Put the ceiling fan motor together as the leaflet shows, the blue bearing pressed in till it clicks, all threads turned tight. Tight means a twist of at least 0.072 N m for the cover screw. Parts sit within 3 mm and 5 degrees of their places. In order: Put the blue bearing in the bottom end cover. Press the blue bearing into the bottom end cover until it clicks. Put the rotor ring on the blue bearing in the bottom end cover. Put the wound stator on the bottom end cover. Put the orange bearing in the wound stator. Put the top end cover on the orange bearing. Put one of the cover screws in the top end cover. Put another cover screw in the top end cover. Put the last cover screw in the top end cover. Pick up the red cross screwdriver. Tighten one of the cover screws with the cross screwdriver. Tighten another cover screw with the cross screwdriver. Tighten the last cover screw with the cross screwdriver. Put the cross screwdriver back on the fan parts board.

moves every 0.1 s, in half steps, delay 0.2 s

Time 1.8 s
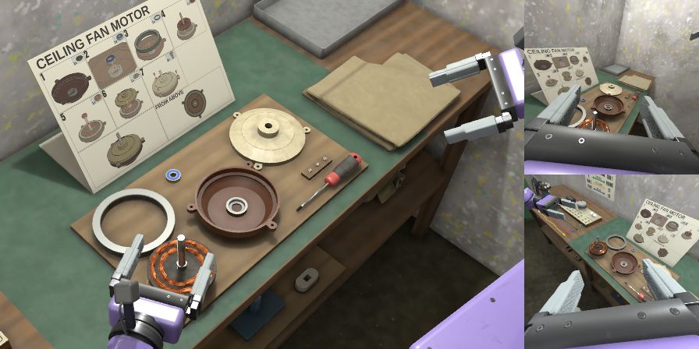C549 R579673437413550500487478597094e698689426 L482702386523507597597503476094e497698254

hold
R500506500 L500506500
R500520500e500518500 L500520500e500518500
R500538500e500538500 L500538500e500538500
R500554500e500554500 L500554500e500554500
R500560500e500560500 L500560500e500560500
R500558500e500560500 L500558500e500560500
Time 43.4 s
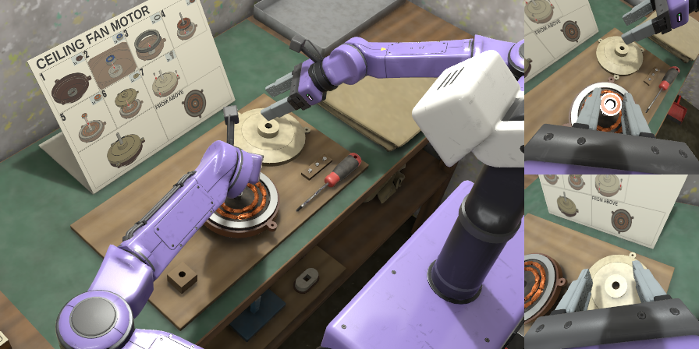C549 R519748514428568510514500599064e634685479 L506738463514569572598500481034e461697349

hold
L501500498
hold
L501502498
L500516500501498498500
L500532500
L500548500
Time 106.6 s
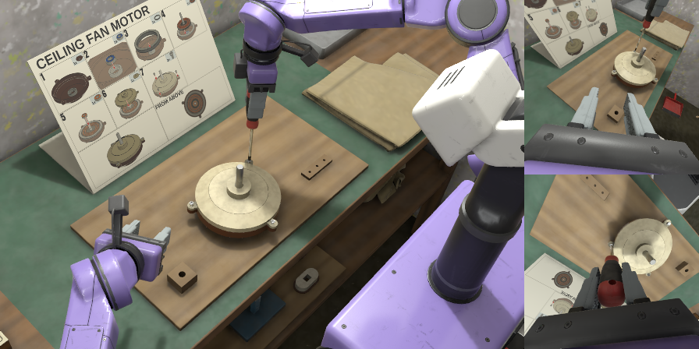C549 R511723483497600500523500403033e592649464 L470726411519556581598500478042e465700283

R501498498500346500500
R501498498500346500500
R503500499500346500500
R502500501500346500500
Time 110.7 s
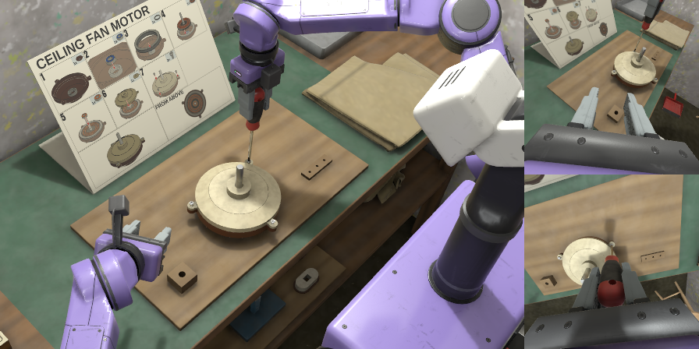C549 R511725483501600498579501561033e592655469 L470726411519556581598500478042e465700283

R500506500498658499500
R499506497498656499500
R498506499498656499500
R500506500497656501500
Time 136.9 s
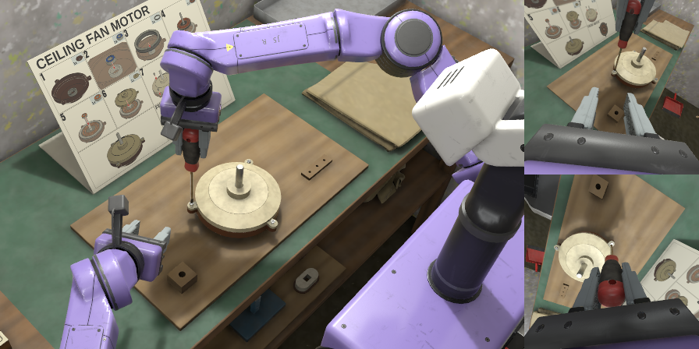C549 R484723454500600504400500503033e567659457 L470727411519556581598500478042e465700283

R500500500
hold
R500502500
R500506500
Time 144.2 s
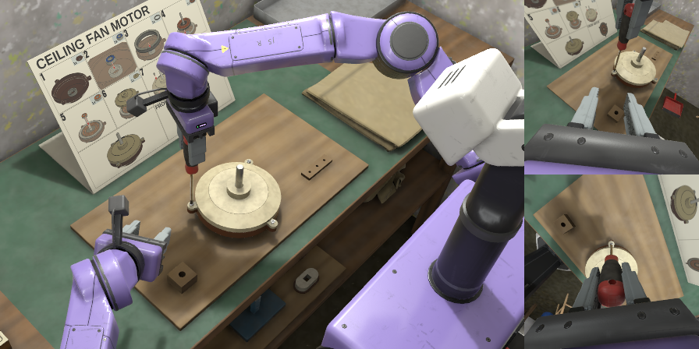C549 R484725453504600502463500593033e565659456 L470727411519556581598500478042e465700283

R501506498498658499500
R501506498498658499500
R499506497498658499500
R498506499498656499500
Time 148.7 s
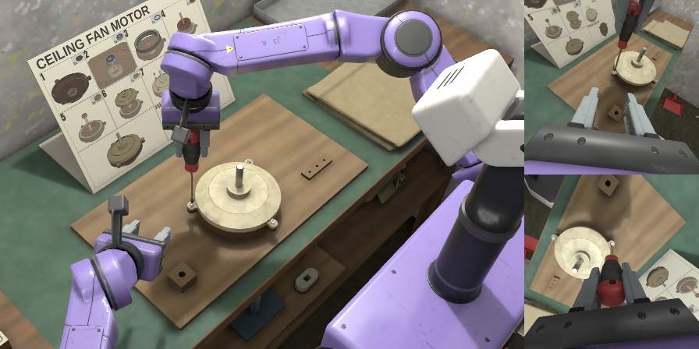C549 R483723454500600505400501492033e566660458 L470727411519556581598500478042e465700283

R502508501
R500512500500508500500
R500510500500548500500
R501506498498594499500e492496490
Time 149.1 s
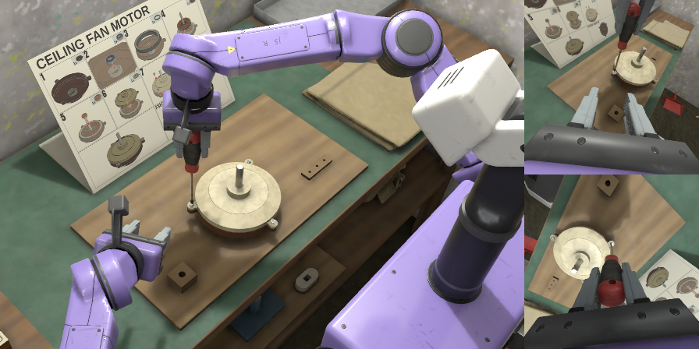C549 R484724454499600505400500492033e567660458 L470727411519556581598500478042e465700283

R503506499500632500500
R503506499500650500500
R503506499498656499500
R501506498498658499500
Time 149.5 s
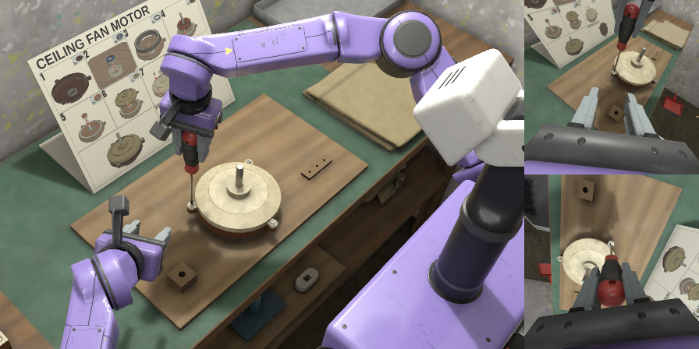C549 R484725454501600505405500531033e566659457 L470726411519556581598500478042e465700283

R501506498498658499500
R501506498500658500500
R501506498500656500500
R501506498500656500500e501496498
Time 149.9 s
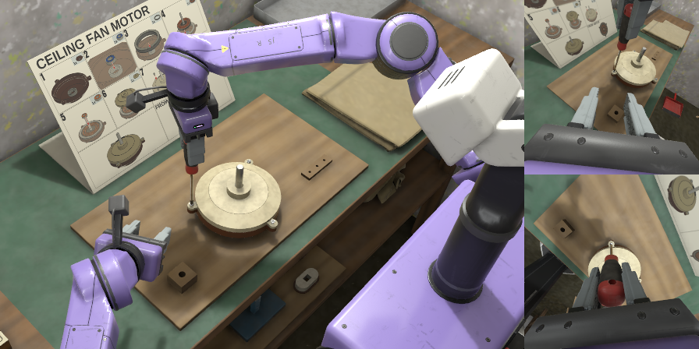C549 R484725453504600501473500596033e565659456 L470727411519556581598500478042e465700283

R500506500498658499500
R500506500498658499500
R500506500499658497500
R500506500499658497500
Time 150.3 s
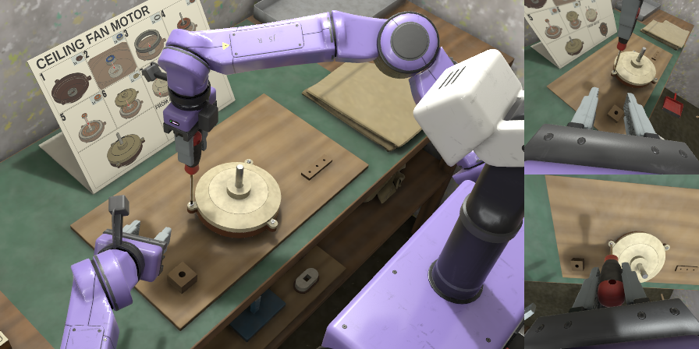C549 R484725453503600498556500583033e565659456 L470726411519556581598500478042e465700283

R500506500499658497500
R500506500499658497500e507486494
R500506500499656497500
R500506500499656497500
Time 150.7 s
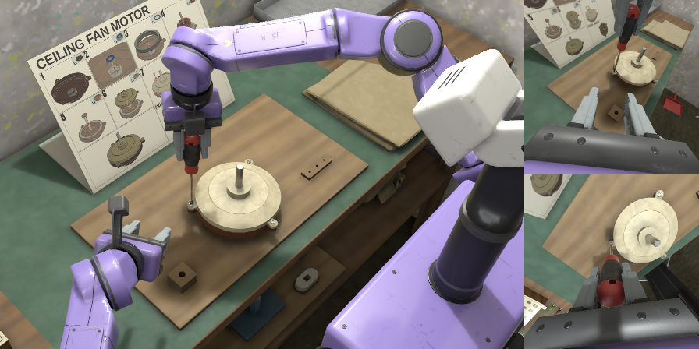C549 R483725453500600496599501510033e566658456 L470727411519556581598500478042e465700283

R500506500499656497500
R500506500499658497500
R502506501498658499500e500480480
R502504501498648499500
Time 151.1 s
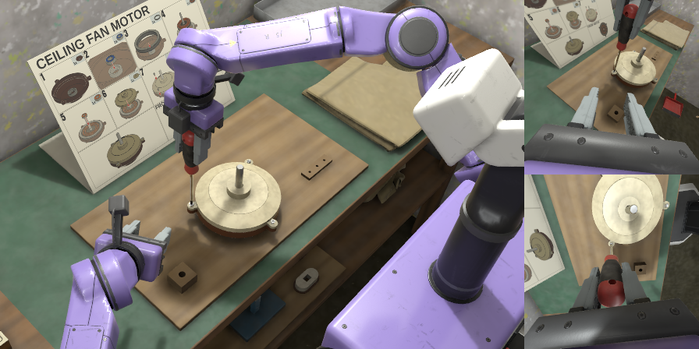C549 R483725453496600497572501431033e568655455 L470727411519556581598500478042e465700283

R502498501498604499500
R500490500499544497500
R501488498499466497500
R503488499499406497500
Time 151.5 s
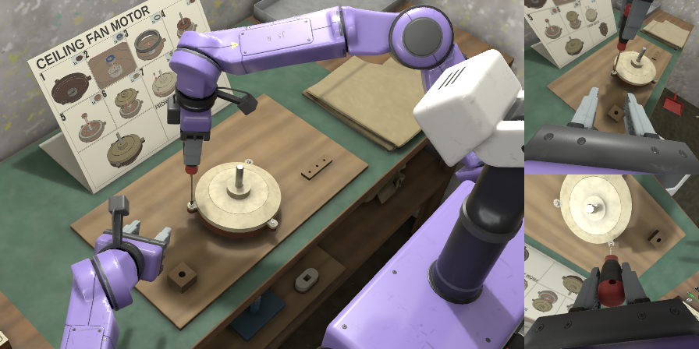C549 R483725453494600500507501400033e568652452 L470727411519556581598500478042e465700283

R503494499498368499500
R503498499500352500500
R500500500500348500500
R500500500500346500500
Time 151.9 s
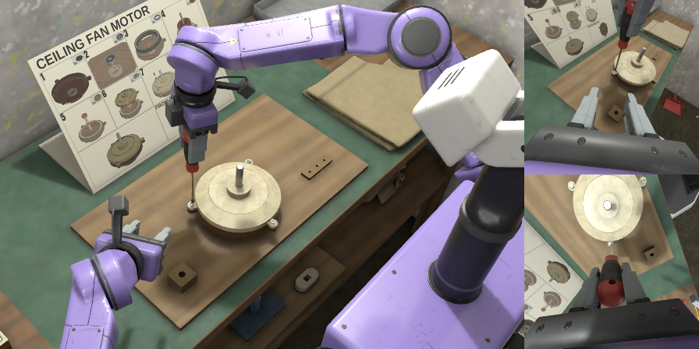C549 R483723453496600498543500410033e568653453 L470726411519556581598500478042e465700283

R501500498500346500500
R503500499500346500500e491510500
R503500499500346500500
R502500501500346500500
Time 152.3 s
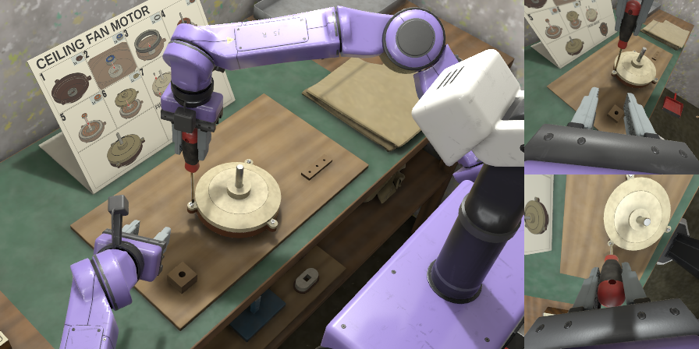C549 R483723453499600495596499473033e567657456 L470727411519556581598500478042e465700283

R502498501500346500500
R502498501500346500500
R502500501500346500500
R502500501500346500500
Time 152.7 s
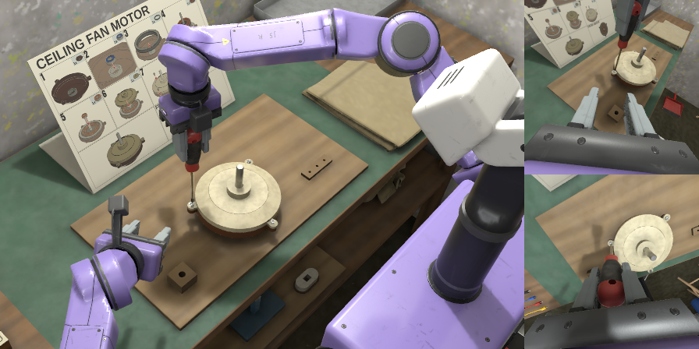C549 R484723453503600496583499555033e565658455 L470727411519556581598500478042e465700283

R501500503500346500500
R499498502500344500500
R499498502500344500500
R499500502500346500500e505496503
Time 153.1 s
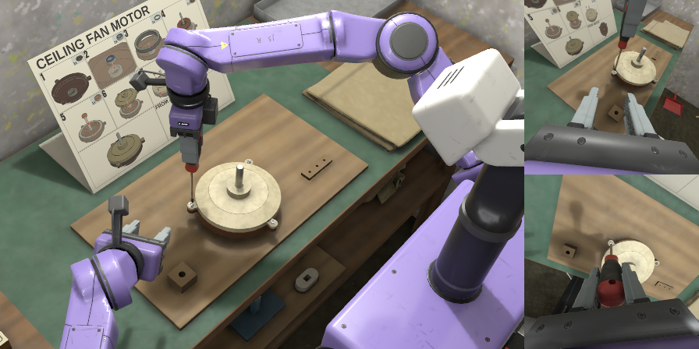C549 R484723453505600500502499600033e565659456 L470727411519556581598500478042e465700283

R500500500498346499500
R499500502500346500500
R500498500500346500500
R500500500500354500500
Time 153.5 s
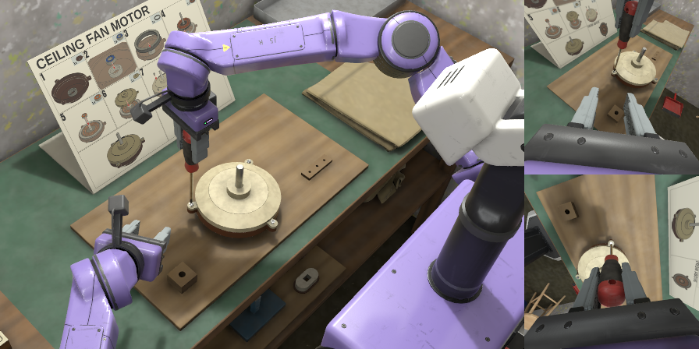C549 R484723454503600504425500566033e565659456 L470727411519556581598500478042e465700283

R500498500500394500500
R500500500501440498500
hold
hold
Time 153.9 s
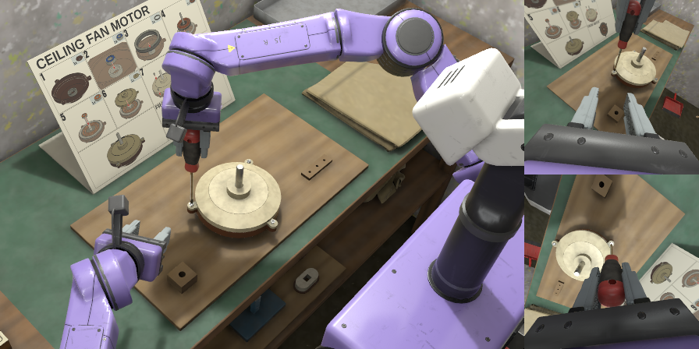C549 R484723454499600505400499498033e567659458 L470727411519556581598500478042e465700283

hold
hold
R502502501
R500506500
R500510500
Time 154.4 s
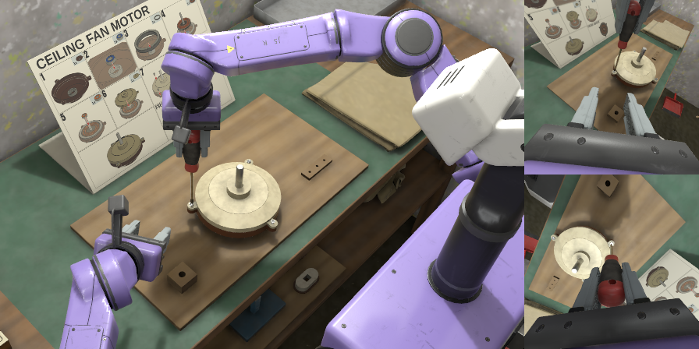C549 R483723454500600505400500493033e567659458 L470727411519556581598500478042e465700283

R500512500500506500500
R502510501500546500500
R503506499498592499500
R503506499498628499500
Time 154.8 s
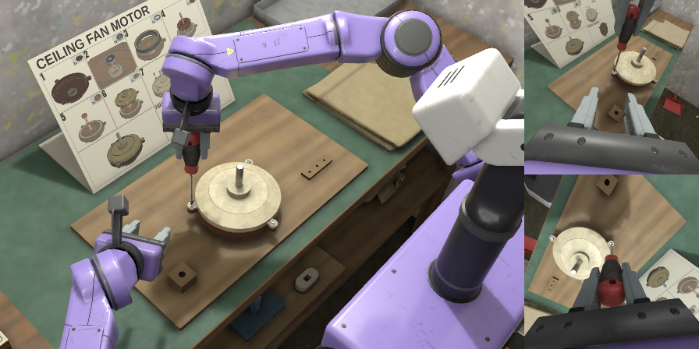C549 R483725454500600505400500494033e567660458 L470727411519556581598500478042e465700283

R503506499498644499500e491498487
R503506499500650500500
R503506499500652500500
R501506498500652500500
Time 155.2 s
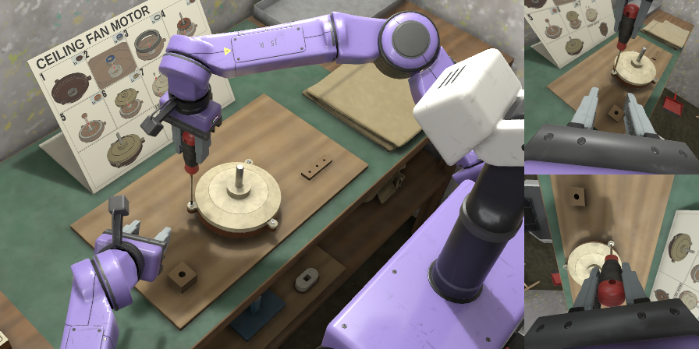C549 R484725454502600504418500558033e566660457 L470727411519556581598500478042e465700283

R501506498498652499500
R500506500498652499500
R500506500498652499500
R501506498500652500500
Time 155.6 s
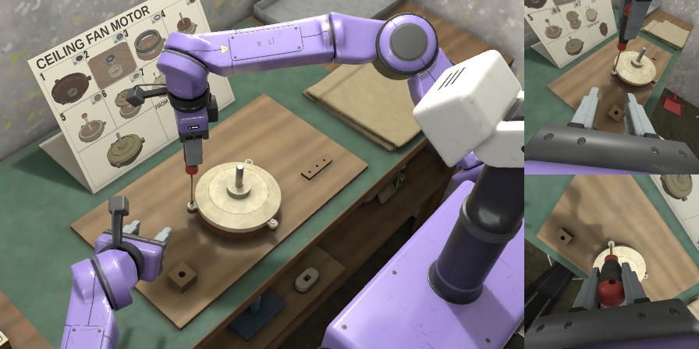C549 R484725453504600501488500599033e565660456 L470726411519556581598500478042e465700283

R501506498501646498500
R500506500499606497500e503496499
R500506500499562497500
hold
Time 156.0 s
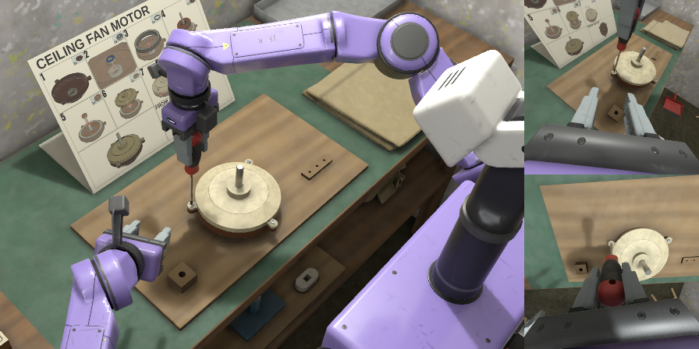C549 R484725453503600497565500576033e565660456 L470726411519556581598500478042e465700283

hold
hold
hold
R502506501498488499500
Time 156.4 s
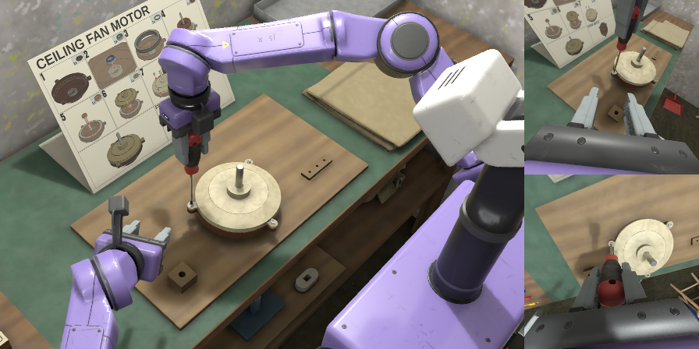C549 R484725453503600497577500564033e565659456 L470727411519556581598500478042e465700283

R502506501498478499500
R502506501499478497500
hold
R502506501
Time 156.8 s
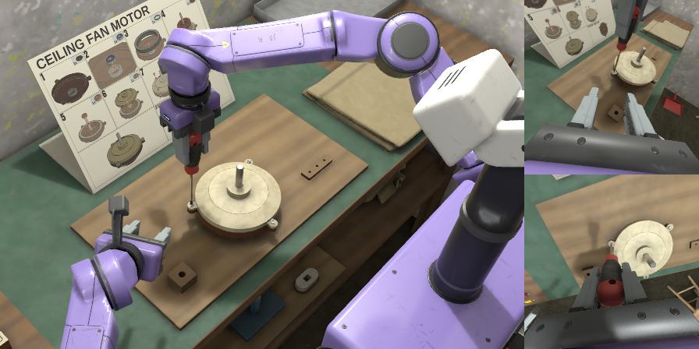C549 R484725453503600497572500569033e565659456 L470727411519556581598500478042e465700283

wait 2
R502494501
R504484502500492500500
R511474501501458498500
R521468498501418498500
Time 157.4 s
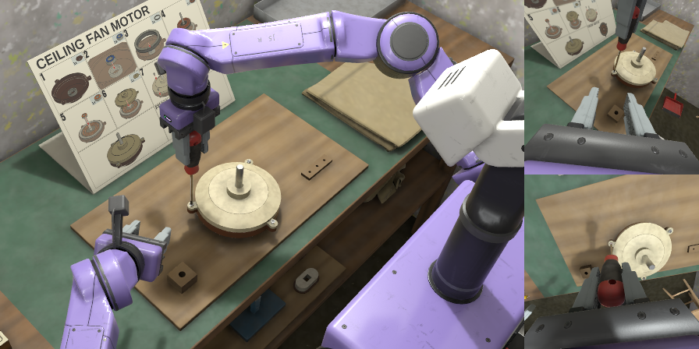C549 R484725453503600497570500572033e565659456 L470727411519556581598500478042e465700283

R529466494501388498500
R534468493500374500500
R546468490498370499500
R558470489498368499500
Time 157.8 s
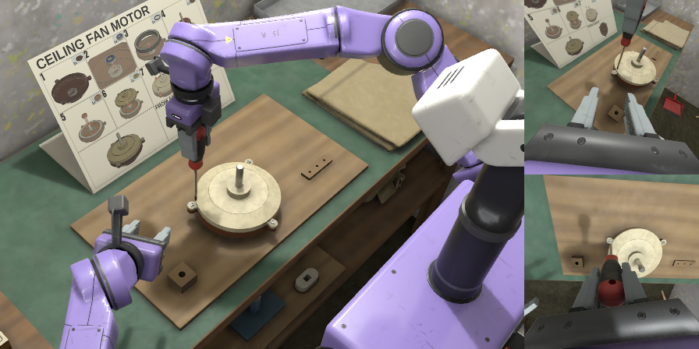C549 R486721453505600499541499591033e567657456 L470727411519556581598500478042e465700283

R569472488499368497500
R575476486501368498500e570470519
R577482485501368498500e574474521
R578490483501368498500e577480524
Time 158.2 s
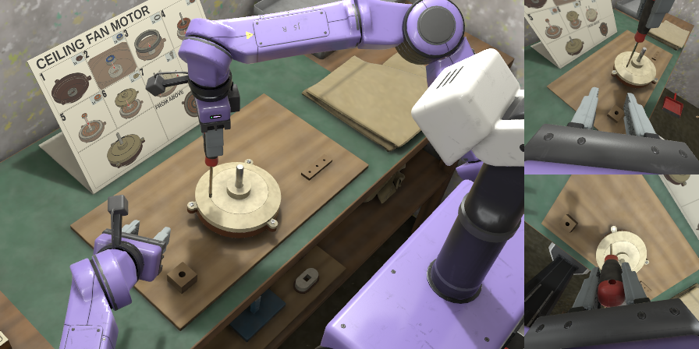C549 R494716451505600502470500595033e575653459 L470727411519556581597500478042e465700283

R578500483499368497500e577490529
R578508483499368497500e575498528
R578514483499368497500
R574518483499368497500
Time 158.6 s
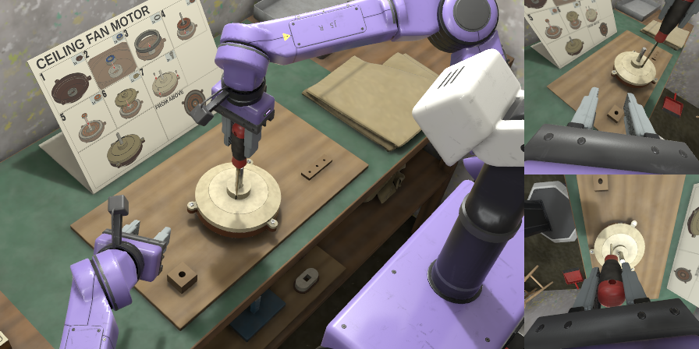C549 R507714449502600505413499550033e587649463 L470726411519556581597500478042e465700283

R559522485499368497500
R547524489499368497500
R532526493500368500500
R525526494500376500500
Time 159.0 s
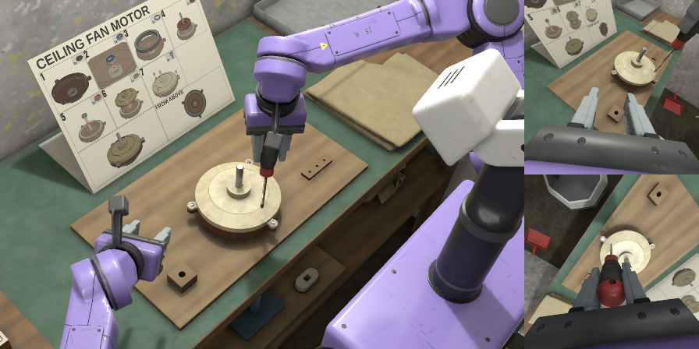C549 R519716446499600506402500478033e599651467 L470727411519556581597500478042e465700283

R515520496500410500500
hold
hold
hold
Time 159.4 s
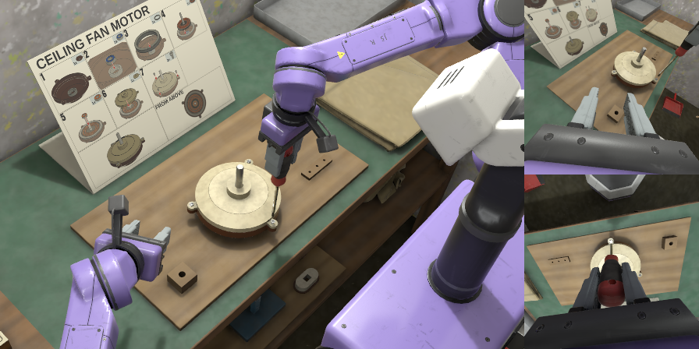C549 R523720445496600504434500425033e604654471 L470727411519556581598500478042e465700283

R501500498500498500500
hold
hold
R501508498
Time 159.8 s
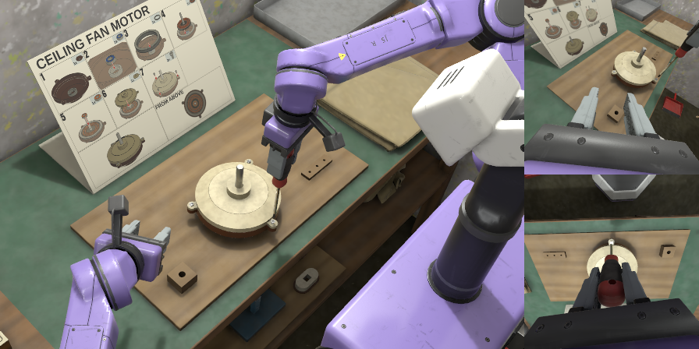C549 R523721445496600503445500417033e604654471 L470727411519556581598500478042e465700283

R499516497
R499522497
R498518499500508500500
R500512500500546500500
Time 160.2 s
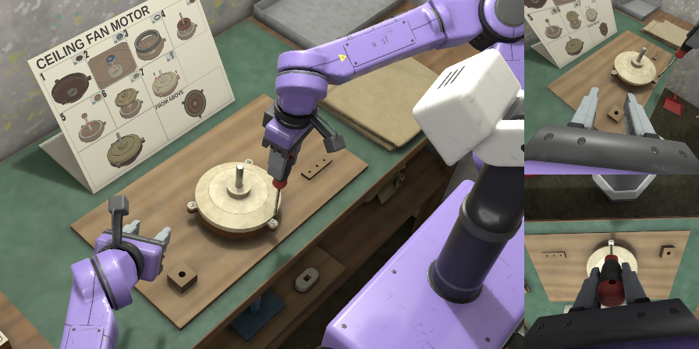C549 R524722445495600503445500416033e604655471 L470727411519556581598500478042e465700283

R502506501500592500500
R502504501500626500500
R502504501498642499500
R504504502498648499500
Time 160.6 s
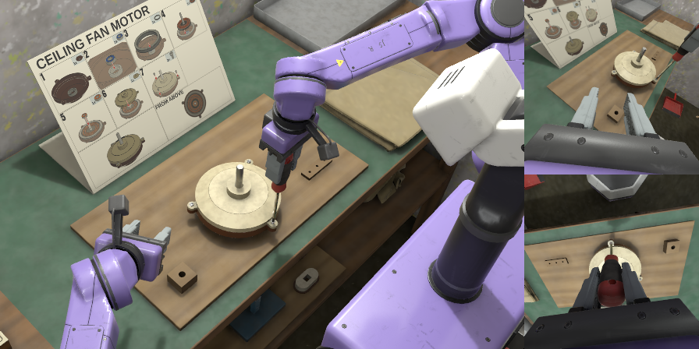C549 R523724445496600504436500423033e603655471 L470726411519556581598500478042e465700283

R504504502498650499500
R504504500500650500500
R503504499500650500500e490492493
R503506499500650500500
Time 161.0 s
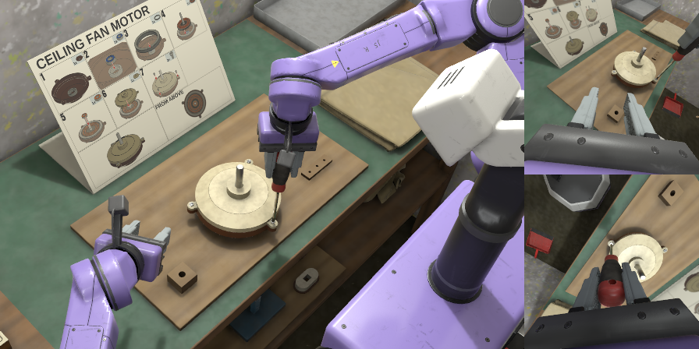C549 R524724445500600505400500500033e601654470 L470727411519556581598500478042e465700283

R503506499500650500500
R503506499500650500500
R503506499498650499500
R503506499498650499500
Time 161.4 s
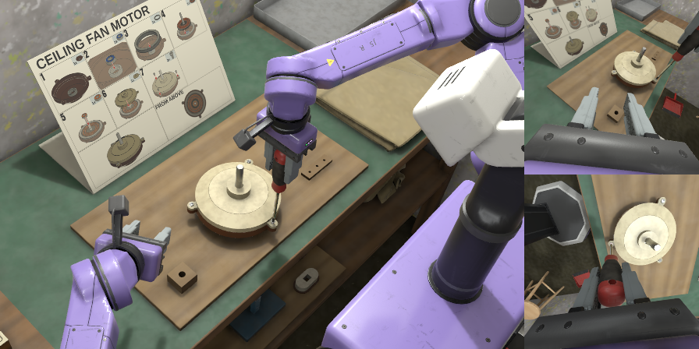C549 R524724445503600504433500574033e600653469 L470727411519556581598500478042e465700283

R501506498498650499500
R501506498499650497500
R501506498499650497500
R501506498499650497500e507496499
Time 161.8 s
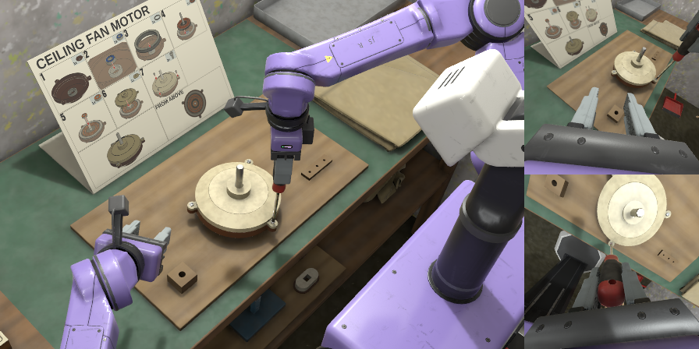C549 R524724444504600500499500600033e600653470 L470727411519556581598500478042e465700283

R501506498498650499500
R500506500498650499500
R500506500498650499500
R500506500498650499500
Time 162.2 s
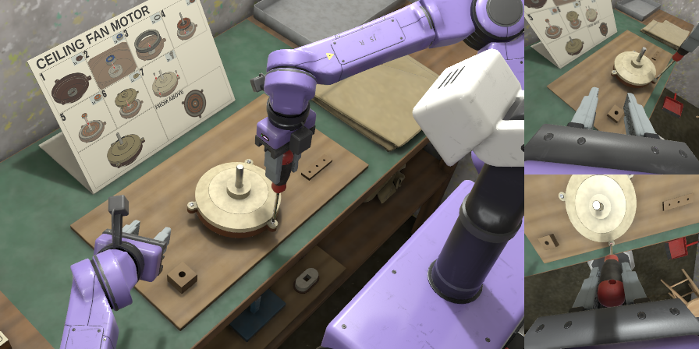C549 R524724444502600496580500560033e601653470 L470727411519556581598500478042e465700283

R500506500499650497500
R500506500498650499500
R500506500498650499500
R499506502498650499500
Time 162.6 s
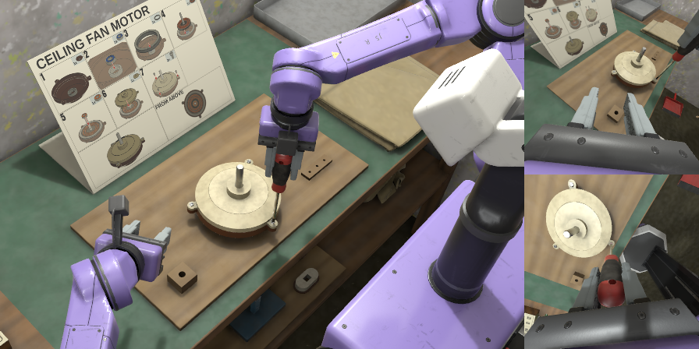C549 R524724444498600495600501492033e604652469 L470727411519556581598500478042e465700283

R499504502498642499500e500482485
R499498502498598499500
R500490500498542499500
R501488498499466497500
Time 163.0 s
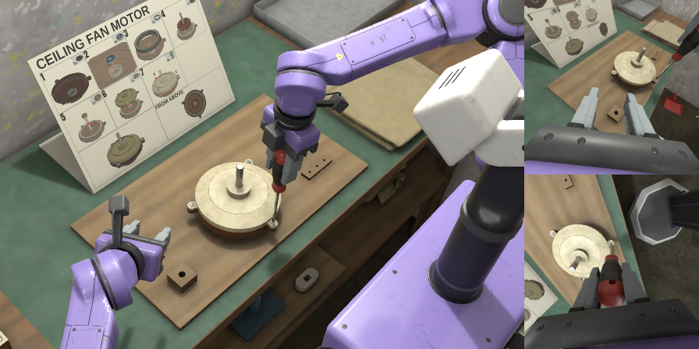C549 R523724444495600498553501415033e605650468 L470727411519556581598500478042e465700283

R503488499499406497500
R503494499500368500500
R503498499500352500500
R501500498500348500500
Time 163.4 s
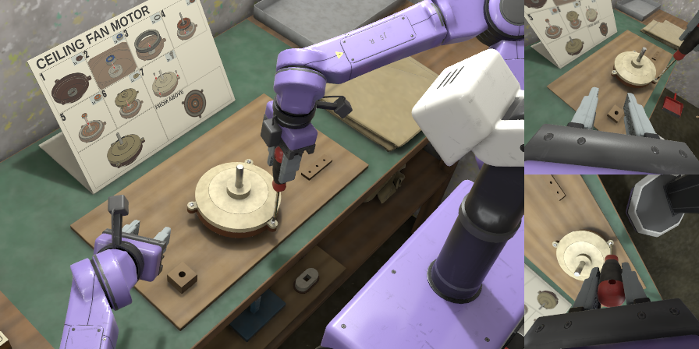C549 R523723444496600497552500415033e605649467 L470727411519556581598500478042e465700283

R501500498500346500500
R503500499500346500500
R502500501500346500500
R502500501500346500500
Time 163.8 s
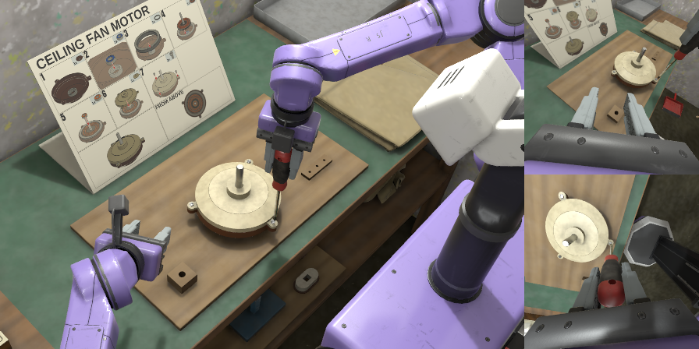C549 R524723444499600495598500481033e603652469 L470727411519556581598500478042e465700283

R502500501500346500500
R502500501500346500500
R502500501500346500500
R502498501500346500500
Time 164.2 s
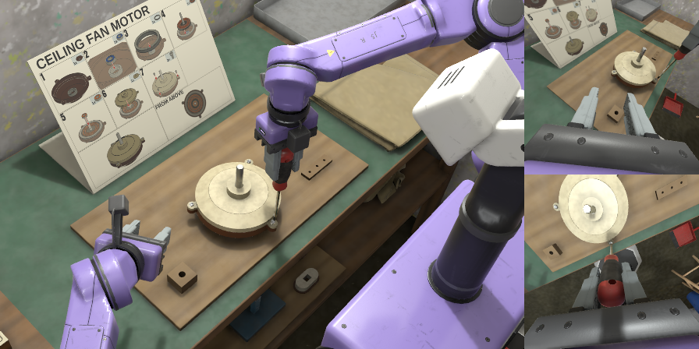C549 R524723444503600496578500562033e601653469 L470727411519556581598500478042e465700283

R501498503500346500500
R501500503500346500500
R499500502500346500500
R499500502500344500500
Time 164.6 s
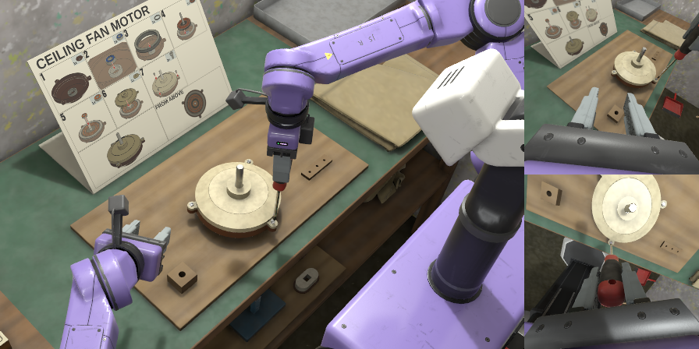C549 R524723444505600500504500600033e600653469 L470727411519556581598500478042e465700283

R499498502500344500500
R499498502500346500500
R498500499500346500500
R498500499501346498500
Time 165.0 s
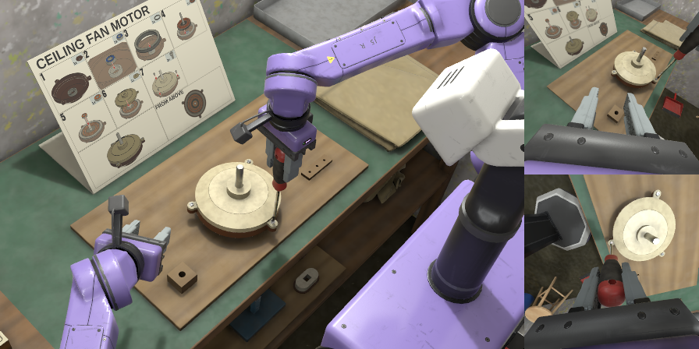C549 R524723445503600504426500567033e600653470 L470727411519556581598500478042e465700283

R498500499501354498500
R498498499501394498500
R500500500500440500500
hold
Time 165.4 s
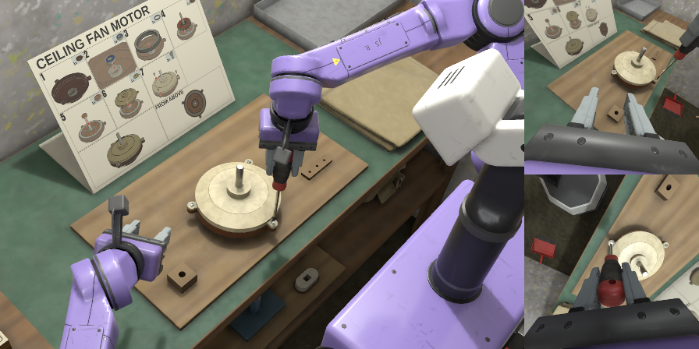C549 R524723445499600505401500489033e602654470 L470727411519556581598500478042e465700283

hold
hold
R500498500
R500500500500500500500
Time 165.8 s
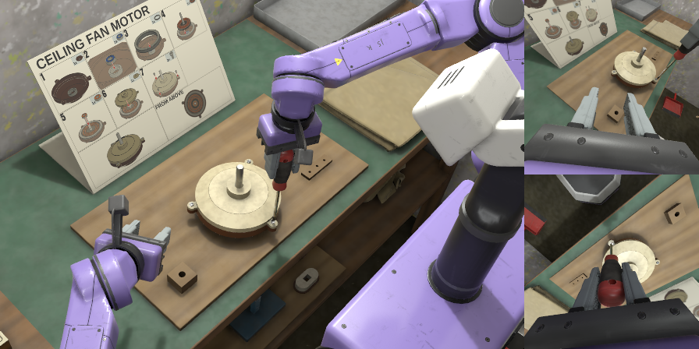C549 R524723445498600505407500463033e602654471 L470727411519556581598500478042e465700283

R499502502
R499508502
R500512500
R500512500500526500500
R500508500500572500500e492492494
R502504501500616500500
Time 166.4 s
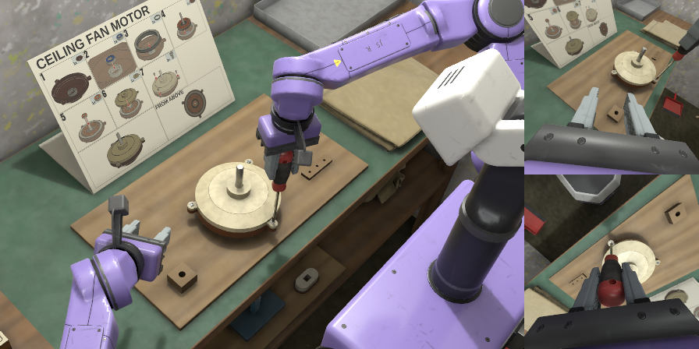C549 R523724445498600505407500463033e602655471 L470727411519556581598500478042e465700283

R503504499500642500500
R503504499500652500500
R503504499500656500500
R503504499500656500500
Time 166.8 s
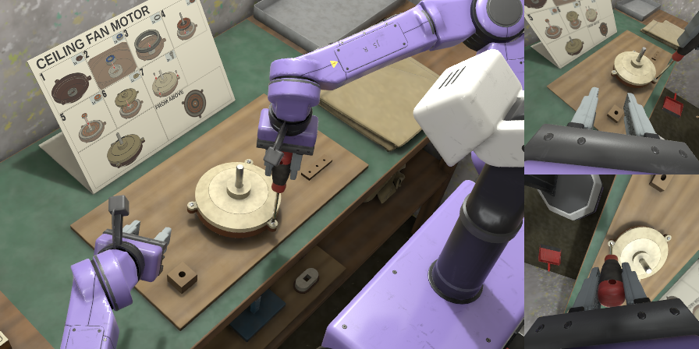C549 R524724445501600505403500522033e601654470 L470727411519556581598500478042e465700283

R503504499500658500500
R501504498500658500500
R501504498500658500500
R500504500500656500500
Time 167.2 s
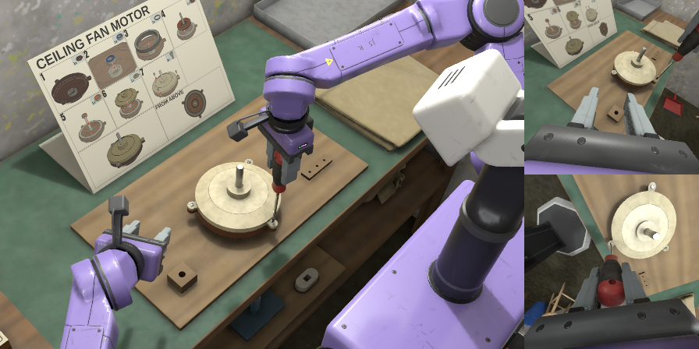C549 R524724445504600503454500589033e600653470 L470727411519556581598500478042e465700283

R500504500500656500500
R500504500498656499500
R500504500500658500500e509498500
R500504500500658500500
